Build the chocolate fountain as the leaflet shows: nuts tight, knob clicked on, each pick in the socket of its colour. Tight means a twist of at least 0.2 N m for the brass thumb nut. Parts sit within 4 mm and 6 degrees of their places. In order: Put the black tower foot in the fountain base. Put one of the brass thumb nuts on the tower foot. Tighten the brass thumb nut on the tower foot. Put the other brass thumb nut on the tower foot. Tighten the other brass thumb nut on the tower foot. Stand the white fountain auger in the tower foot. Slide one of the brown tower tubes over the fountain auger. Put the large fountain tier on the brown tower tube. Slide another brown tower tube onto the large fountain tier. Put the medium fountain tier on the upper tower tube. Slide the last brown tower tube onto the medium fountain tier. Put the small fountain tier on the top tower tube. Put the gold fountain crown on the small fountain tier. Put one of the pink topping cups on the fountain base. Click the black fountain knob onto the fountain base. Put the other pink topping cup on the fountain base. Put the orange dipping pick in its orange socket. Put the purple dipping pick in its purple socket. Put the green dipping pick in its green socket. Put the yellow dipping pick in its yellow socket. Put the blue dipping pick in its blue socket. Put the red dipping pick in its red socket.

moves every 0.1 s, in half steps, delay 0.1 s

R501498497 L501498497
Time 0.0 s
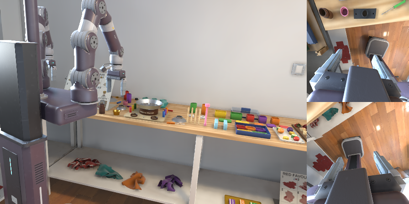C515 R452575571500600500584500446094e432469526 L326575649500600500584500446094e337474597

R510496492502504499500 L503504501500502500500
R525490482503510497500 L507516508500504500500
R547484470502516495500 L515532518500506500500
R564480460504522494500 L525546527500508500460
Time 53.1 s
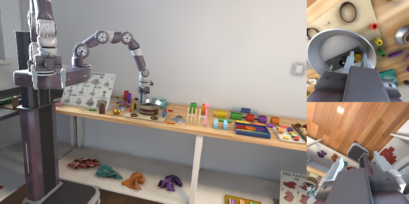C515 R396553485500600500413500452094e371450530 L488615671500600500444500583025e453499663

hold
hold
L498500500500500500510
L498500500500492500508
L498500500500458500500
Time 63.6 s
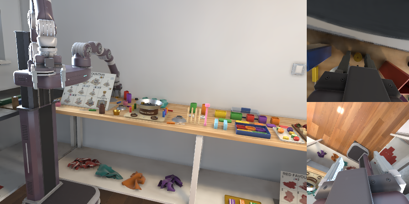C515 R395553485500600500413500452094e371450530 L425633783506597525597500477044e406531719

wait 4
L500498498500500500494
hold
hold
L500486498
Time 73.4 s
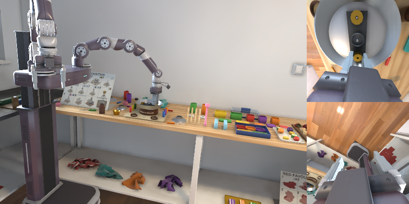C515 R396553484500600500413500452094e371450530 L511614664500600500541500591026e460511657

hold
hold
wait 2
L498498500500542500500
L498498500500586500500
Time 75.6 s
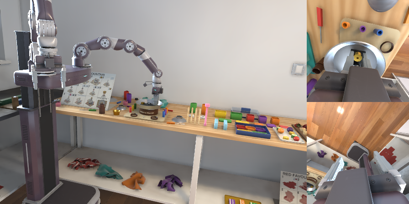C515 R396553484500600500412500452094e371450530 L512614664501600500474500403026e459511657

L492500502500608502500
L494500502500608502500
L494500502500606502500
L494500502500606502500
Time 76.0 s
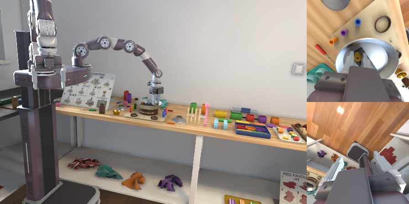C515 R396554484500600500412500452094e371450530 L512614664501600500409500458026e459512657

L494500504500608500500
L494500504500608500500
L496500504500606502500
L496500504500606500500
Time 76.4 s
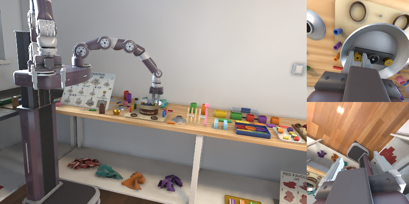C515 R396554484500600500412500452094e371450530 L512614664501600499403501525026e459512657

L496500504500606500500
L496500502500600500510
L498500502500564500507
L498500502500516500500
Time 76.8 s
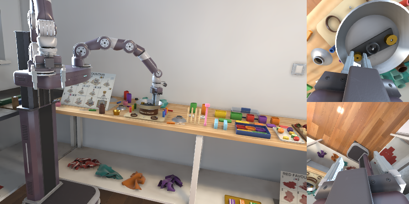C515 R396553484500600500413500452094e371450530 L511614664500600499452501588036e459512657

L498498502500458500500
L498496500500414500500
L498498500500394500500
L498498500500388500500
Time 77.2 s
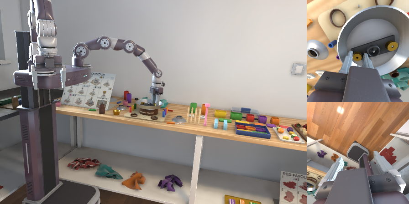C515 R396553485500600500413500452094e371450530 L511614664500600499424501565033e459512657

L498498500500388502500
L498498500500388502500
L498498500502390500500
L498498500502390500500
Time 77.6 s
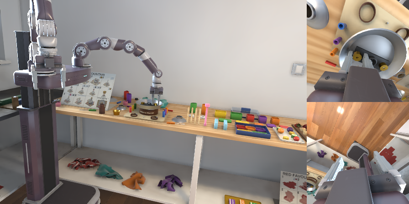C515 R396553484500600500413500452094e371450530 L511614664500600499400500499033e459512657

L498498500500388500500
L498498500500388500500
L498498500500390500500
L498498500500390502500
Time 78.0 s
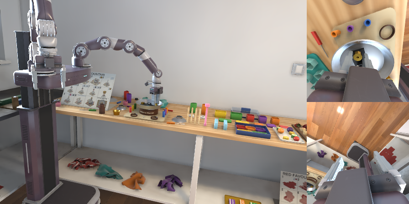C515 R396553484500600500412500452094e371450530 L512614664500600499432500427033e459512657

L498498500500388502500
L498498500500388500500
L498498500500390500500
L498498500500390500500
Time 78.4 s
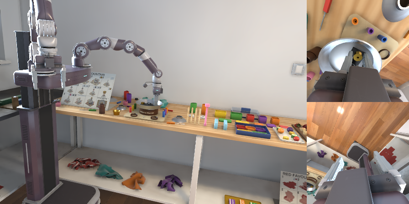C515 R396553484500600500413500452094e371450530 L512614664500600499505499400033e459512657

L498498500502388500500
L498498500502388500500
L498498500500390500500
L498498500500390500500
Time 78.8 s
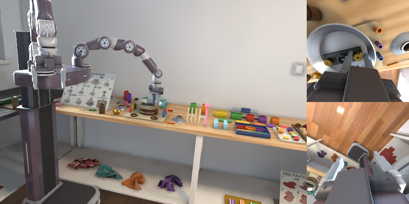C515 R396553484500600500412500452094e371450530 L511614664500600500576500435033e459512657

L498498500500388500500
L498498500500388500500
L498498500500390500500
L498498500500390500500
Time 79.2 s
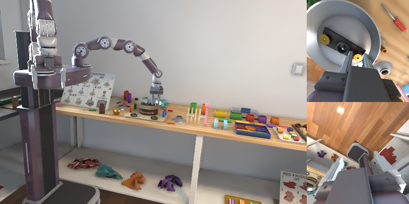C515 R396553484500600500413500452094e371450530 L511614664500600499598500520033e459512657

L498498500502388500500
L498498500502388500500
L498498500500390500500
L498498500500398500483
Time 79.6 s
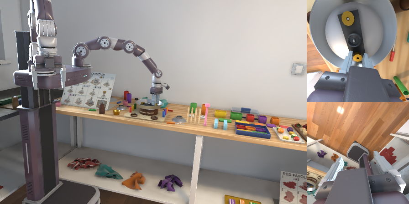C515 R396553484500600500412500452094e371450530 L511614664500600500553500585033e459512657

L498498500500434500500
hold
hold
hold
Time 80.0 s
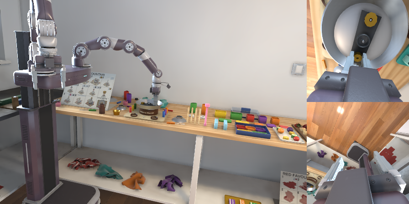C515 R396553484500600500412500452094e371450530 L511614664500600499517501599025e459512657

L498498500500546500500
L498498500500590500500
L498498500500608500500
L498498500500610498500
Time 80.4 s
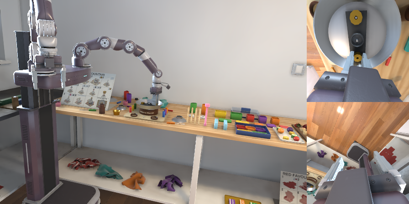C515 R396553485500600500413500452094e371450530 L511614665500600499547501588025e459512657

L498498498500612498500
L498498498498612500500
L496498498498612500500
L496498498498610500500
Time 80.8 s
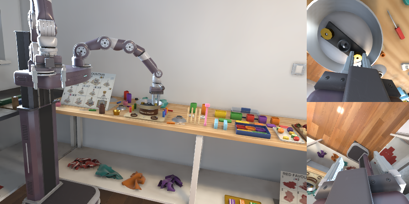C515 R396553485500600500413500452094e371450530 L512614665500600500598500518025e459512657

L496498498498610500500
L496498498498612500500
L494498498498612500500
L494498498498610500500
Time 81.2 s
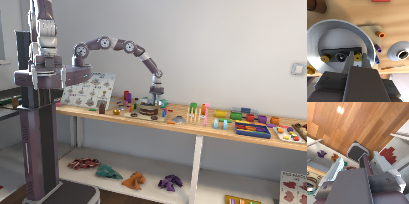C515 R396553485500600500412500452094e371450530 L512614665500600500581500441025e459513657

L494498498498610500500
L494498498498612500500
L492498498498612500500
L492498500498612500500
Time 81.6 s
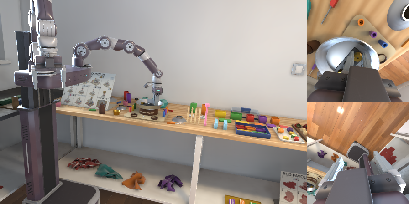C515 R396553484500600500412500452094e371450530 L512614664500600500513500401025e459512657

L492498500498610502500
L492498500498610502500
L492498500498610502500
L492498502500612502500
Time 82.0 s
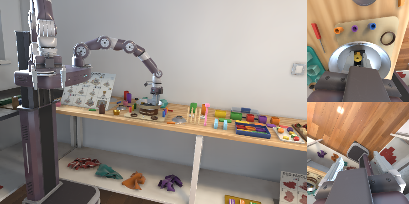C515 R396553484500600500412500452094e371450530 L512614664501600500438500422025e459512657

L494498502500612500500
L494498502500610502500
L494498502500610502500
L494498504500610500500
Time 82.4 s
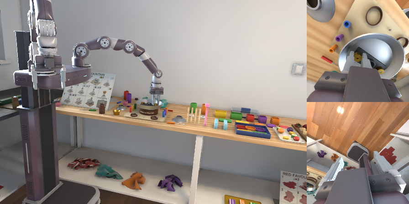C515 R396553484500600500412500452094e371450530 L512615664500600500400500491025e459512657

L496498504500612500500
L496498504500612500500
L496498504500612500500
L496498502500602500510
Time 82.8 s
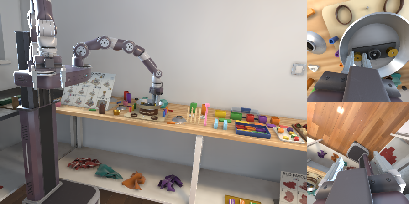C515 R396554484500600500413500452094e371450530 L512615664500600500419501558025e459512657

L498498502500564500508
L498498502500518500500
Re502502500 L498498502500460500500e506498502
L498500500500414500500
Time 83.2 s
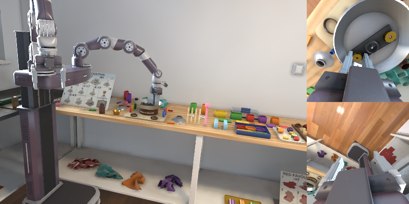C515 R396553485500600500413500452094e371450530 L511615664500600500451500587033e459512657

L498498500500392500500
L498498500500388500500
L498498500500388500500
L498498500500390502500
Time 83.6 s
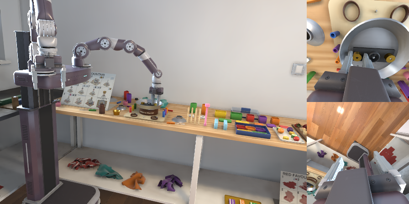C515 R396553485500600500413500452094e371451530 L511615664500600499404500529033e460512657

L498498500500390502500
L498498500500388500500
L498498500502388500500
L498498500502390500500
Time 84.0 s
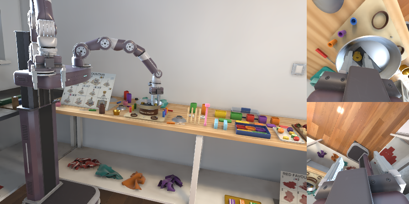C515 R396553484500600500412500452094e371451530 L511615664500600499413500451033e460512657

L498498500500390500500
L498498500500388500500
L498498500500388500500
L498498500500390500500
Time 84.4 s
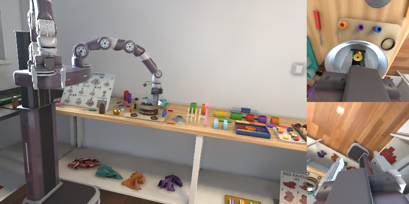C515 R396553484500600500412500452094e371451530 L511615664500600500475500403033e460512657

L498496500500388500500
L498496500500388500500
L498498500500390500500
L498498500500390500500
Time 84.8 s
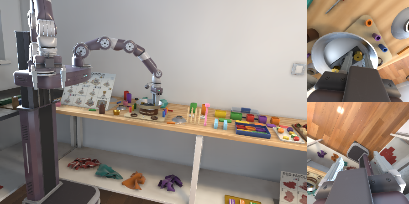C515 R396553484500600500413500452094e371451530 L511615664500600500553500415033e460512657

L498498500500388500500
L500498500500388500500
L500498500500390500500
L498498500500390500500
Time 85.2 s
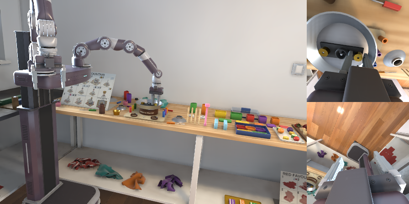C515 R396553484500600500412500452094e371451530 L512615664500600499598500480033e460512657

L496498500500388500500
L498498500500388500500
L498498500500390500500
L498498500502390500500
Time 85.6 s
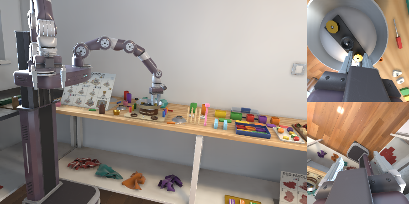C515 R396553484500600500412500452094e371451530 L511615664500600499582500557033e460512657

L498498500502388502500
L500498500500396500483
L498498500500434500500
hold
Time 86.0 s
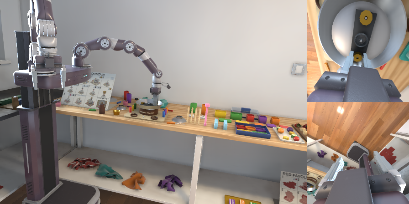C515 R396553484500600500412500452094e371451530 L512615664500600499521501598026e460512657

hold
hold
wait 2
L498498500500544500500
L498498500500590500500
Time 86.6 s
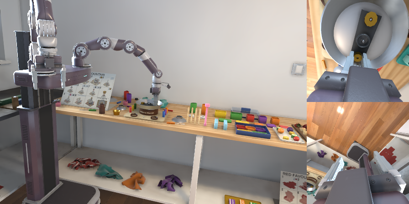C515 R396553484500600500412500452094e371451530 L512615664500600499517501598026e460512657

L498498500500610500500
L496498500498610500500
L496498500498612500500
L496498500498612500500
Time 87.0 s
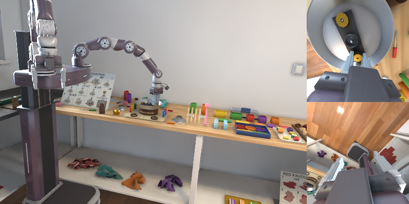C515 R396553485500600500413500452094e371451530 L512615664500600500571500571026e460512657

L496498498498610500500
L496498498498610500500
L496498498498612500500
L496498498498612500500
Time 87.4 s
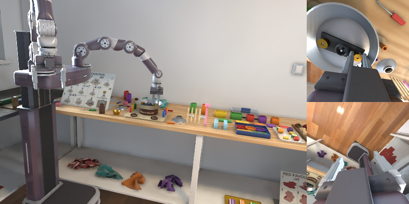C515 R396553485500600500413500452094e371451530 L512615665500600500599500488026e460512657

L494498498498610500500
L494498498498612500500
L494498500498612500500
L494496500498610500500
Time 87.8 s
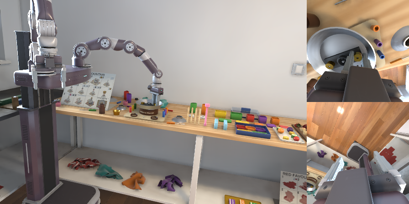C515 R396553485500600500412500452094e371451530 L512615664500600500560500420026e460512657

L494496500498610500500
L494496500498612500500
L494496500498612500500
L494496500498610500500
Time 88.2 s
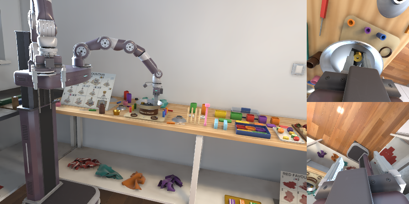C515 R396553484500600500412500452094e370451530 L512615664500600500483500401026e459512657

L494496500498612502500
L494496500500612502500
L494496502500612500500
L494496502500610500500
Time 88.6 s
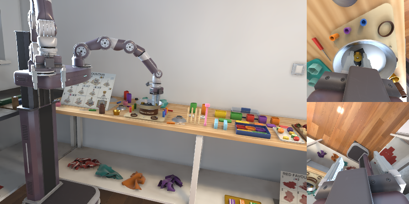C515 R396553484500600500412500452094e370451530 L512615664500600500423500436026e459512657

L494496502500610500500
L494496502500610500500
L496496502500612500500
L496496502500612500500
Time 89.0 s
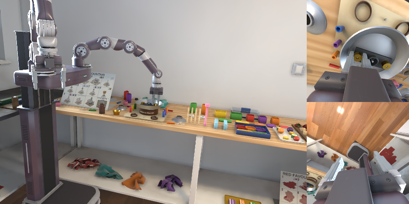C515 R396553484500600500412500452094e370451530 L512615664500600500402500521026e459512657

L496496502500612500500
L496496502500602500510
L496496502500564500507
L498496500500518500500
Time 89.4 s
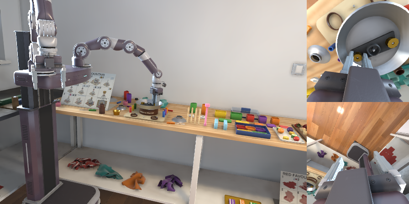C515 R396553484500600500413500452094e371451530 L511615664500600500446500584036e459512657

L498498500500460500500
L500500500500414500500
L500498500500392500500
L498498500500388500500
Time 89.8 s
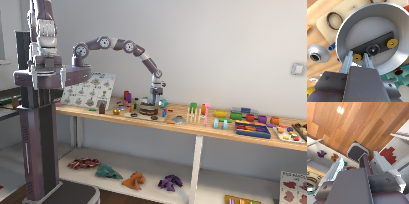C515 R396553484500600500413500452094e371451530 L511615664500600500431500572033e459512657

L498498500500388500500
L498498500500388500500
L498498500500390500500
L498498500500390502500
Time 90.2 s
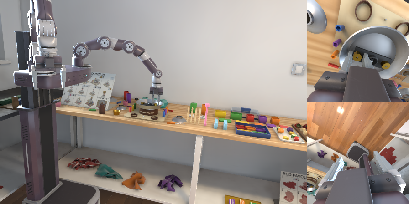C515 R396553485500600500413500452094e371451530 L511615664500600499400500499033e459513657

L498498500500388502500
L498498500500388500500
L498498500502390500500
L498496500502390500500
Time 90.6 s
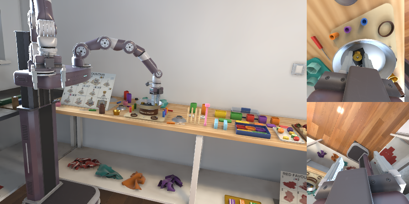C515 R396553484500600500412500452094e371451530 L512615664500600499431499427033e459513657

L498498500500388500500
L498498500500388500500
L498498500500390500500
L498498500500390500500
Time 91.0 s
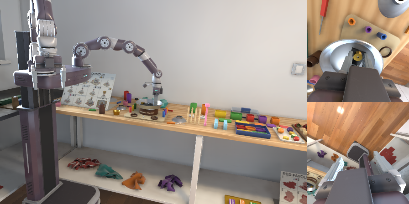C515 R396553484500600500412500452094e371451530 L511615664500600500495500400033e459513657

L498498500500388500500
L498498500500388500500
L498498500500390500500
L498498500500390500500
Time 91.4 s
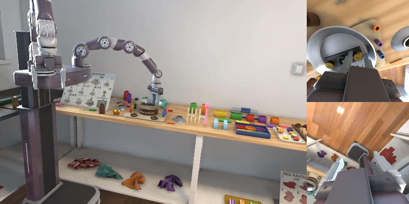C515 R396553484500600500413500452094e371451530 L512615664500600500576500435033e459513657

L498498500500388500500
L498498500500388500500
L498498500500390500500
L498498500500390500500
